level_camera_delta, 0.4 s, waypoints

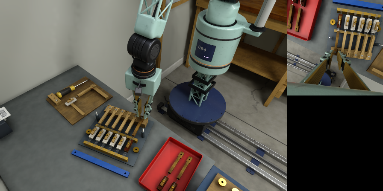R 2 695 569, -1 100 -1, -93 -1 38, 21. Base. Camera 785, 1 72 70, 100 -1 0

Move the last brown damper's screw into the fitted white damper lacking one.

R499517499501501499500 B500500500
